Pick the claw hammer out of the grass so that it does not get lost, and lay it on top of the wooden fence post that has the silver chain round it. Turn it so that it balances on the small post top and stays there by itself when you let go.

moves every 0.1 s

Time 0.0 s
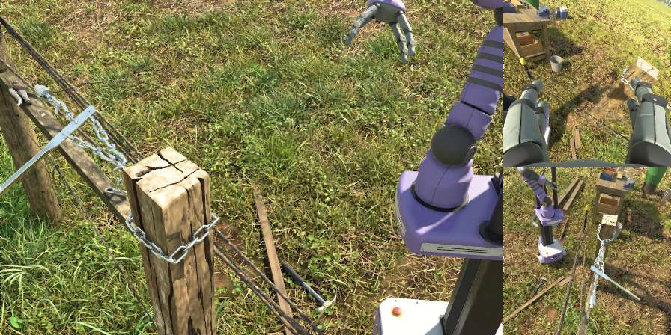C538 R576629530476550417405472511126t518426647i518574647m482574647r482426647e668622563

hold
R494503500500503499500t500506500i500494500m500494500r500506500
R486507499500508498500t500512500i500489500m500489500r500511500
R476512499499512497500t500511500i500489500m500489500r500511500
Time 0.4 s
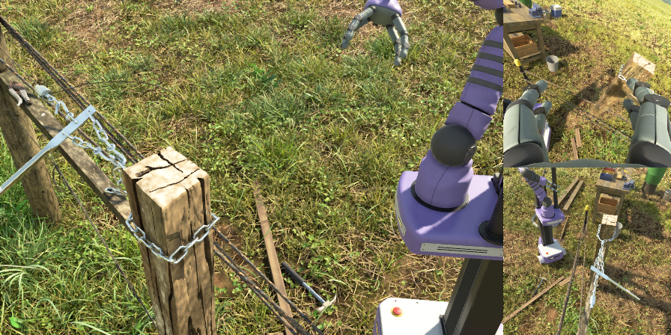C538 R572631530470550419405474518114t518435647i518565647m482565647r482435647e668621562

R469517500499516497500t500509499i500490499m500490499r500511499
R465520503500518497500t500506500i500489500m500489500r500511500
R464522506500519498500t500505500i500489500m500489500r500511500
R465524509500519499500t500506500i500488500m500488500r500512500
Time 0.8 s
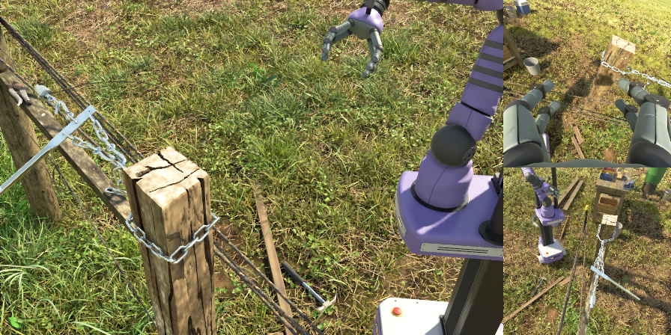C538 R555641532452551429413478543093t518443647i518552647m482552647r482448647e666618555

R466525513500519499500t500507500i500489500m500489500r500511500
R468526515501519500500t500508500i500489500m500489500r500511500
R469527517502519501500t500508500i500488500m500488500r500512500
R471527520503519501500t500508500i500488500m500488500r500512500
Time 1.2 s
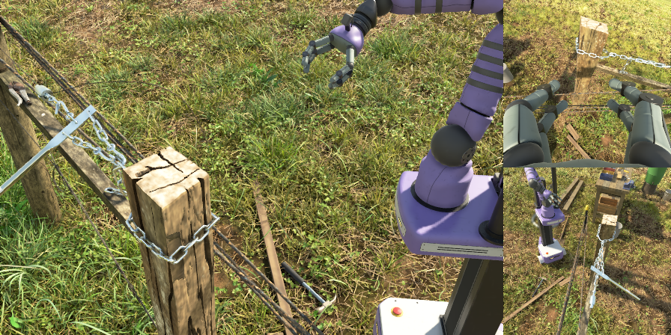C538 R541652539434552446428477566070t518453647i518539647m482539647r482461647e662615550

R473528522504519501500t500509500i500488500m500488500r500512500
R475529524504519502500t500509500i500489500m500489500r500510500
R477529525505518502500t500511500i500495500m500495500r500505500
R479529526506518501500t500512500i500496500m500496500r500504500
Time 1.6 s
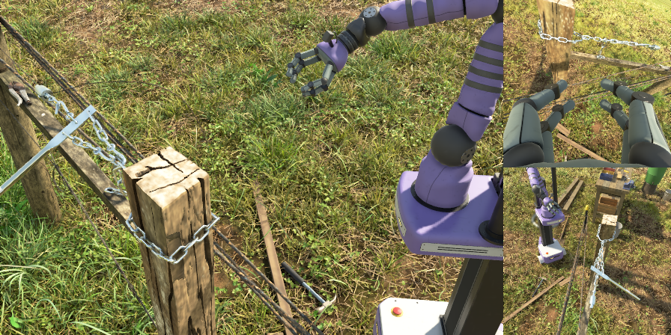C538 R529665551421554470449471581047t518465647i518528647m482528647r482472647e657613546

R481530527507518501500t500501499i500497499m500497499r500503499
R484530528507518501500t500509497i500483495m500483495r500517495
R485530530508518501500t500503500i500499500m500499500r500501500
R487530530508517500500i500503501m500503501r500497501
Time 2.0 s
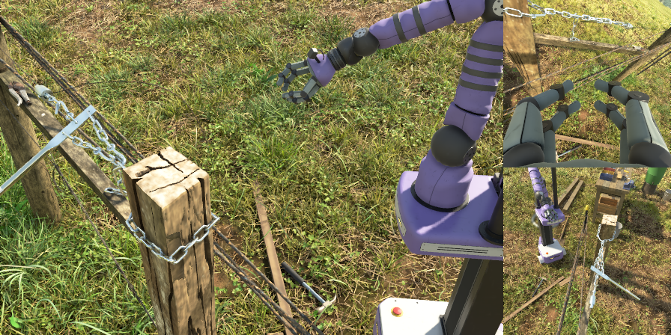C538 R522679564416554498473461588032t518472646i518520645m482520645r482480645e649611546

R490530530508516499500t500500501i500503501m500503501r500497501
R492531531508516498500t500501501i500504501m500504501r500496501e481506530
R493533533508517497500e475507529
R494535534508517497500t500501500e470508527
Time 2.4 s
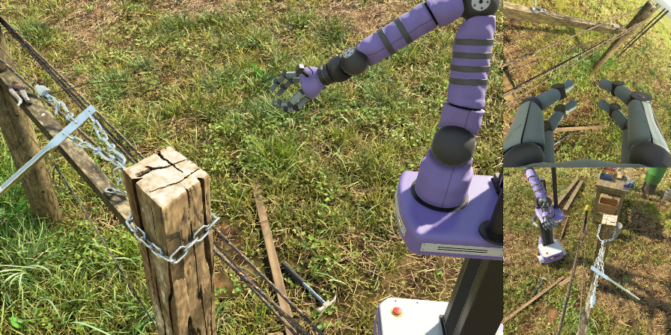C538 R519693579421556524493452587036t518473647i518526647m482526647r482474647e641614558

R497537536507516496500e468511528
R499537536506516496500
R502539536505515496500
R505540535504514496500
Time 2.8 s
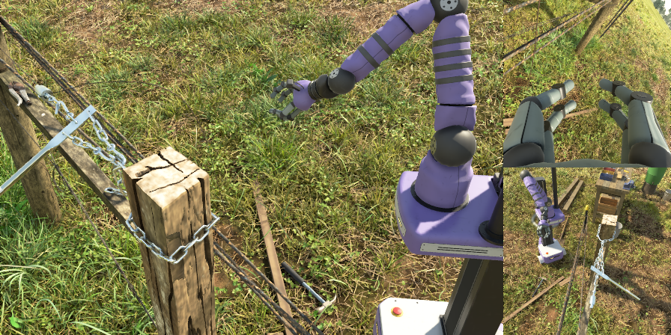C538 R519710596432557546509444583037t518473646i518526647m482526647r482474647e627620572

R507540534502513497500
R510540532501512498500
R513541531501512498500
R515542529500511498500
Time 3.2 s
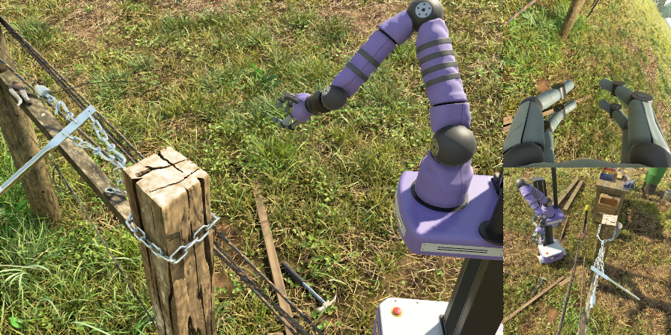C538 R524728611444558559523442579037t518473646i518526647m482526647r482474647e619633588

R517542527499510499500
R521542525498509501500
R523543522497509502500
R525543519497509503500
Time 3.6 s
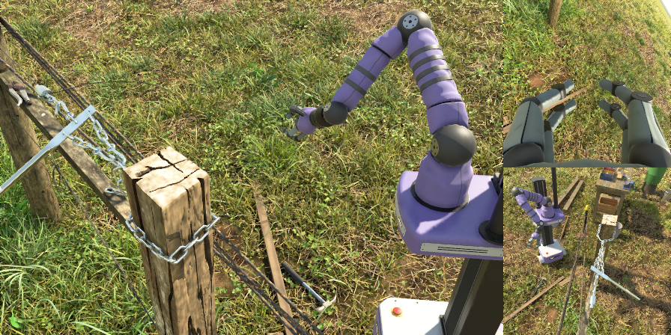C538 R534747622452560564534446577037t518473646i518526647m482526647r482474647e618648601

R526543516496508504500e508536524
R528543512495508505500
R530544508494508506500
R532544504493508507500
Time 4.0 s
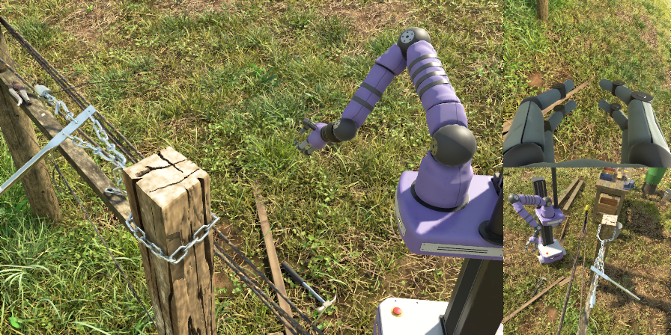C538 R546767627455561565548455576037t518473646i518526647m482526647r482474647e624665612

R533542499493509508500
R533540495492510510500e527541514
R533538491491510511500e528538510
R532534487490510512500e532541506
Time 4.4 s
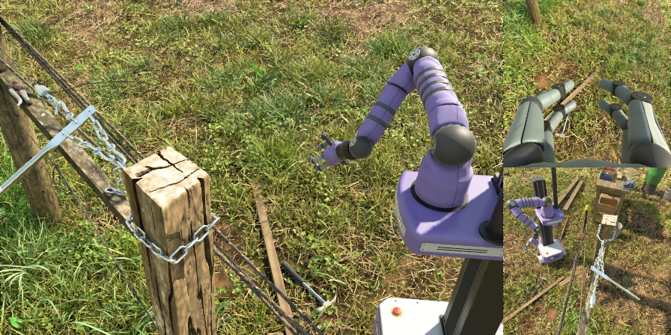C538 R561784624455563563564474572037t518473646i518526647m482526647r482474647e636684618

R529529485490510512500
R525524485491510511500e531533501
R519517486492509509500e515518500
R514512488493507507500e503506500
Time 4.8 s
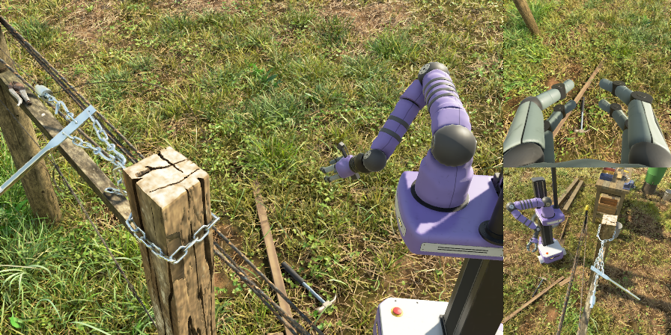C538 R571794617454564561577494564037t518473646i518526647m482526647r482474647e647698619

R510508491495505505500e497502500
R507504494497503503500e497500500
Re499499500
R501501500500501500500
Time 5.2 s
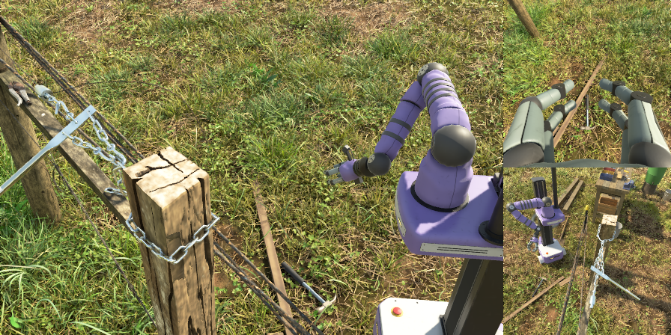C538 R573796615453564561579500561037t518473646i518526647m482526647r482474647e647698619

R500500500
R500500500500500500500
R500500500
R500504500
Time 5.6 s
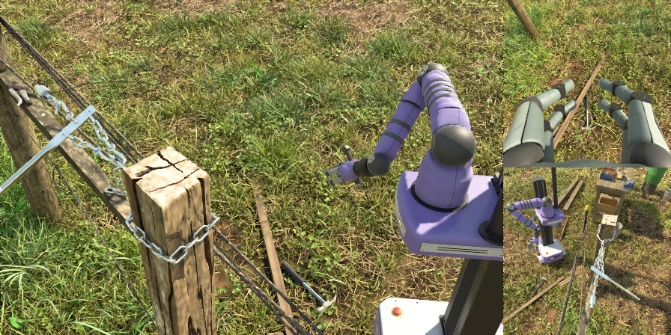C538 R573796615454564561580500561037t518473646i518526647m482526647r482474647e647699619

R500509500e499508500
R500514500e500514500
R500519500e500518500
R500522500e500522500
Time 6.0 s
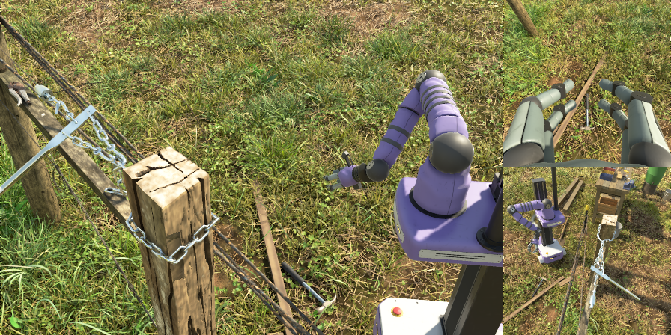C538 R573803615454564561580500561037t518473646i518526647m482526647r482474647e647705619

R500526500e500527500
R500524500e500524500
R500522500e500522500
R500521499e500521500
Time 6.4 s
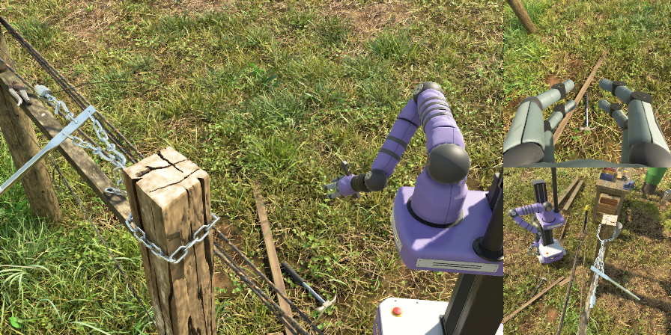C538 R573814615454564561580500561037t518473646i518526647m482526647r482474647e647716619

R500522500e500522500
R500522500e500522500
R500522500e500522500
R500521500e500522500
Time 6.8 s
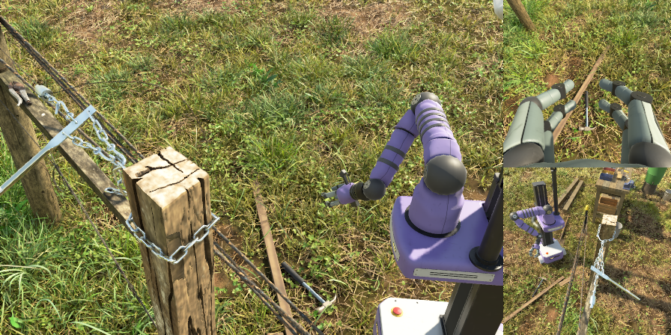C538 R573824615454564561580500561037t518473646i518526647m482526647r482474647e647726619

R500519500e500520500
R500518500e500518500
R500518500e500518500
R500519499e500519500
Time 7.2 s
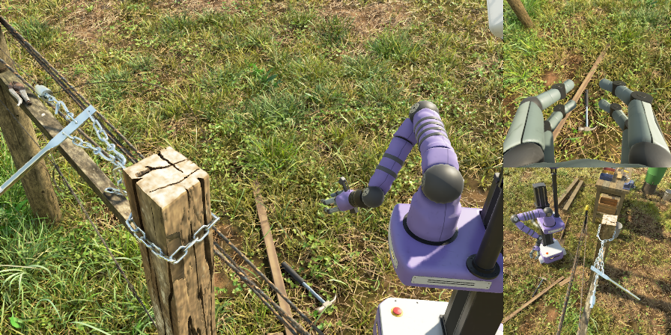C538 R573832615454564561580500561037t518473646i518526647m482526647r482474647e647734619

R500520499e500520500
R500521500e500521500
R500521500e500521500
R500521500e500522500
